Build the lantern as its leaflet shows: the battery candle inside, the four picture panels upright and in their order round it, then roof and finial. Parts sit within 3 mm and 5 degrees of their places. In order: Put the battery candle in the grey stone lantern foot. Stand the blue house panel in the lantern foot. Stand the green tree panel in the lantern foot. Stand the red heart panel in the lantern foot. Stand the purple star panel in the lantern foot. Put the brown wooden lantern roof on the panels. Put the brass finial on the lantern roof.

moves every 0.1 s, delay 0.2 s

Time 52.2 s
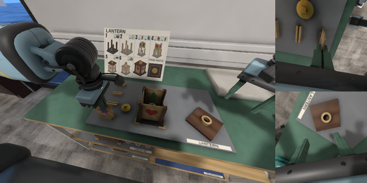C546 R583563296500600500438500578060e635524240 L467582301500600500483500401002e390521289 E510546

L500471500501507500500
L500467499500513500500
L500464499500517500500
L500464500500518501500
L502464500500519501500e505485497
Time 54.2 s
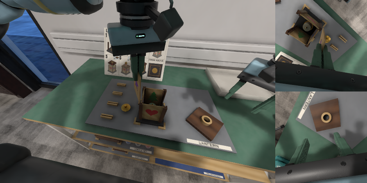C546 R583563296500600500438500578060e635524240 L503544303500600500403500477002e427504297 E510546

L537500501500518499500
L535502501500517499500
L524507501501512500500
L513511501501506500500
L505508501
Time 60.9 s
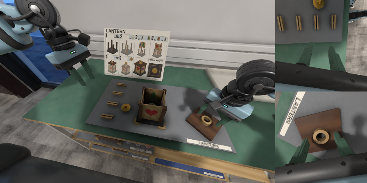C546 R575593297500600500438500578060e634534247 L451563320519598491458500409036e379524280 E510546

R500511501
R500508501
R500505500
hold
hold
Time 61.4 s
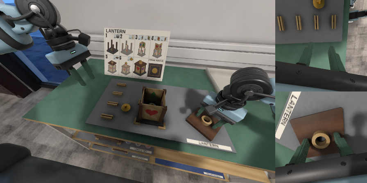C546 R575598297501600500438501578060e634536247 L451563320519598491458500409036e379524280 E510546

R500500500500500500460
R500500500500500500460
R500500500500500500460
R500500500500500500460
R500500500500500500490
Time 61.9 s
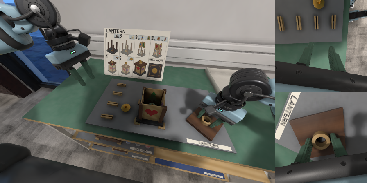C546 R575599297501600500438501578040e634536247 L451563320519598491458500409036e379524280 E510546

R500500500500500500490
R500500500500500500490
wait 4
R500491500500499500500
R500480500500498500500
R500468500500495500500
R500459500500491500500e499481497
R499453499500489500500
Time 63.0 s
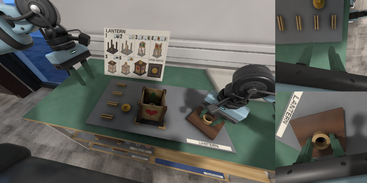C546 R575595297501600500436501577039e634535247 L451563320519598491458500409036e379524280 E510546

R496451500500489500500
R487454502500488500500
R477460504499486500500
R466470507499486500500e478481525
R457482509500487500500e473483529
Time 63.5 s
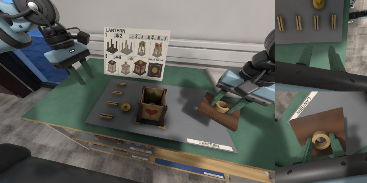C546 R573569297500600501422500563039e631524247 L451562320519598491458500409036e379524280 E510546

R453493510500488500500e470486530
R452499510500489500500
R451500510501489500500
R451500510501489500500
R451500510500489501500
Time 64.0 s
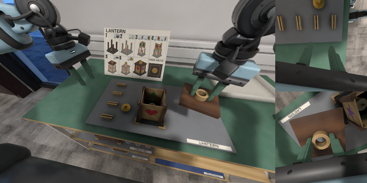C546 R550561302501600500409501542039e615516263 L451563320519598491458500409036e379524280 E510546

R451500510500489501500e460496523
R454501509500490500500e461495519
R460502508500491500500e464498516
R474507506500494500500
R488511503
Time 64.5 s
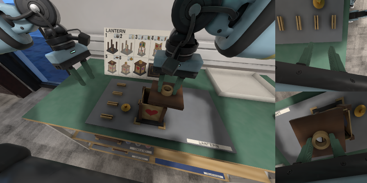C546 R523561306501600500403501523039e594514276 L451563320519598491458500409036e379524280 E510546

R497508501501499501500
hold
R500500500500500500500
hold
hold
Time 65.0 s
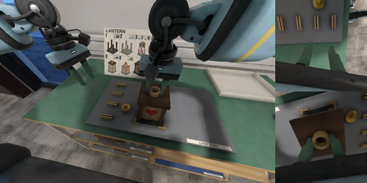C546 R516565308500600500401500517039e587516279 L451563320519598491458500409036e379524280 E510546

R500502501
R500504501
R500505501
R500505501
R500505500
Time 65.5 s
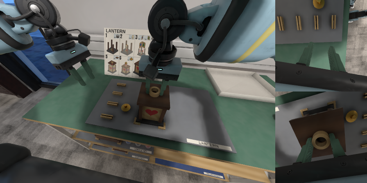C546 R516566308500600500401500517039e587517280 L451563320519598491458500409036e379524280 E510546

R500505500
R501505500
R500505500
R500503500
R500500500
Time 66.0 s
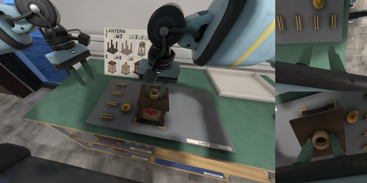C546 R516568308500600500401500517039e587518280 L451563320519598491458500409036e379524280 E510546

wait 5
R500500500500500500515
hold
hold
hold
hold
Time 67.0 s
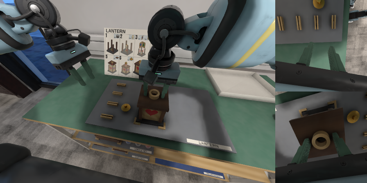C546 R516569308500600500401500517054e588519280 L451563320519598491458500409036e379524280 E510546

hold
R500490500 L508506498
R503481499 L518514497
R516479494 L530522495
R530482488 L538527493
R541486483 L543530492
R547491481e542499476 L543532492e527503521
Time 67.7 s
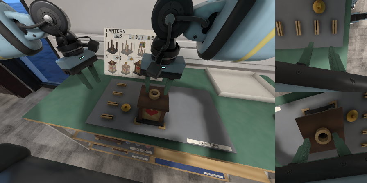C546 R519563307500600500401500517054e590516278 L458568319519598491458500409036e383525283 E510546

R549493480e543500472 L541531492
R548493480e540503471 L537528493
R547493481e538505469 L527524495
R548494481e536505466 L516518498
R548493481 L506509499
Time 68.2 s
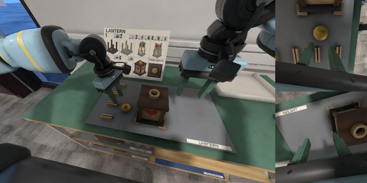C546 R544557298500600501401500517054e613516265 L481585315519598491458500409036e397528295 E510546

R547492481 L501502500
R545493481499499500500
R541495483
R531496488e516504472 L500500500
R520497492e509500481
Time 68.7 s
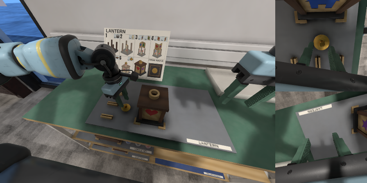C546 R570553288500600500401500516054e631521246 L485590314519598491458500409036e400530297 E510546

R509498496e504501492
Re501503500
hold
hold
R500500500 L501505499500499501500
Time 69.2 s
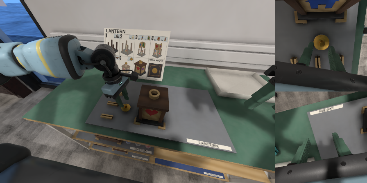C546 R580552284500600500401500516054e636522238 L485590314519598491458500409036e400530297 E510546

L501512497
L502513497500500501500
L502511499
L502508499
L501505500
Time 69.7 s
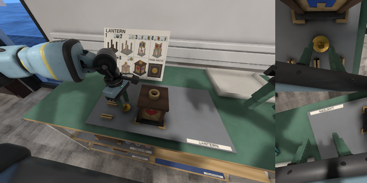C546 R580552284500600500401500516054e636523238 L486594313518598491459500409036e401532297 E510546

L500502500
L500501500
L500500500500500500464
L500500500
hold
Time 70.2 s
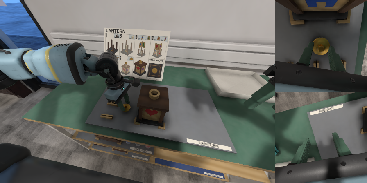C546 R580552284500600500401500516054e636523238 L486596313518598491458500409036e402533298 E510546

hold
hold
hold
L500491500
L500481500
L500469500
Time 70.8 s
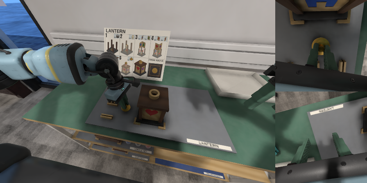C546 R580552284500600500401500516054e636523238 L486596313518598491458500409014e402533298 E510546

L500460499
L500453499e499477495
L501451499e502475495
L504452499e505477496
L508453498e510479498
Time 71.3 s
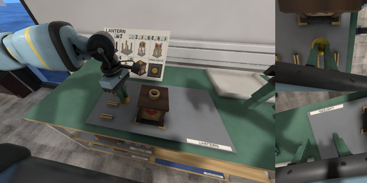C546 R580552284500600500401500516054e636523238 L486578313518598492459500409014e401525296 E510546

L520460496e519479501
L532469494500501499500e530480504
L541482492
L546493492
L545499492
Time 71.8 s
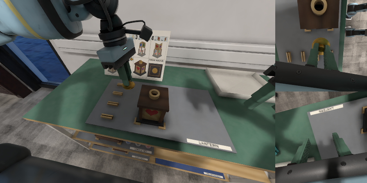C546 R580552284500600500401500516054e636523238 L495555312518598491458500409014e410513296 E510546

L540502493
L525507495
L512511498
L504508500
hold
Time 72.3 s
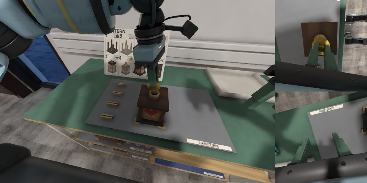C546 R580552284500600500401500516054e636522238 L516555308519598491458500409014e429511300 E510546

hold
hold
L499502499
L499504499
L499506499
L500505500
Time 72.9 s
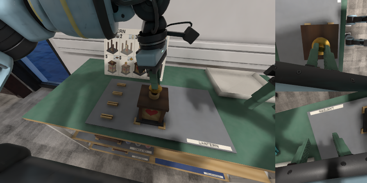C546 R580552284500600500401500516054e636523238 L517557308519598491458500409014e430512300 E510546

L500505500
L500505500
L500506500
L500506500
L500505500e499500500
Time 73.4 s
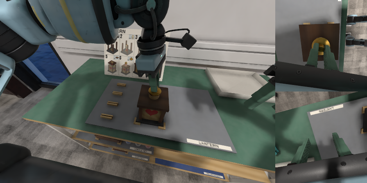C546 R580552284500600500401500516054e636523238 L517560308519598491458500409014e430513301 E510546

L500504500e500497499
L500502500e500500500
Le500500500
L500500500
hold
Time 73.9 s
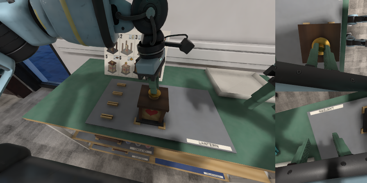C546 R580552284500600500401500516054e636523238 L517562308519598491458500409014e430513301 E510546

hold
hold
hold
hold
L500500500500500500516
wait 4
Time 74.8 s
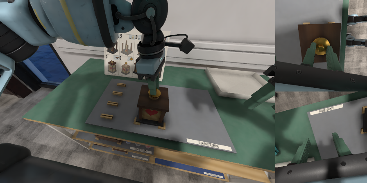C546 R580552284500600500401500516054e636523238 L517562308519598491458500409030e430513301 E510546

hold
L500490500
L497481500500500501500
L483480500501500502500
L467484500502500503500
L454489501502500504500
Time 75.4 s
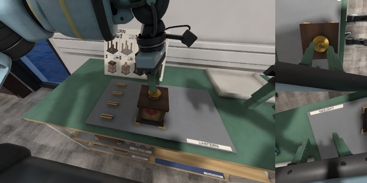C546 R580552284500600500401500516054e636523238 L516557308518598492458500409030e430511300 E510546

L449493501501500504500
L448496501501500504500e457499487
L447496501502500504500
L446495500502500505500
L447495501501500505500
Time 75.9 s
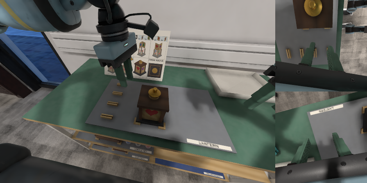C546 R580552284500600500401500516054e636523238 L489552308511599495458501409030e411509295 E510546

L448496501501500504500
L448496501502500504500e464505478
L450497501502500504500
L455499501501500504500
L468505501501500504500
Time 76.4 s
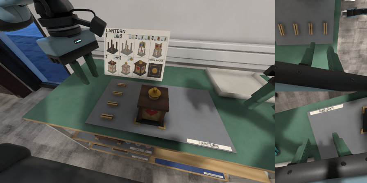C546 R580552284500600500401500516054e636523238 L460549308504600499458501409030e389513284 E510546

L482509501
L492507500
hold
hold
L501500500
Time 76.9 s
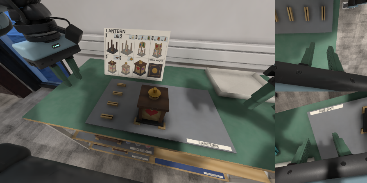C546 R580552284500600500401500516054e636523238 L448552308500600500458500409030e379517277 E510546

hold
hold
hold
hold
hold
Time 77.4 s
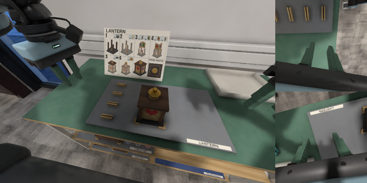C546 R580552284500600500401500516054e636523238 L448552308500600500458500409030e379517278 E510546

hold
hold
hold
hold
hold
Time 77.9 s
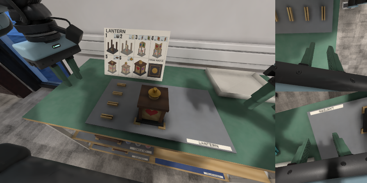C546 R580552284500600500401500516054e636523238 L448552308500600500458500409030e379517278 E510546

done
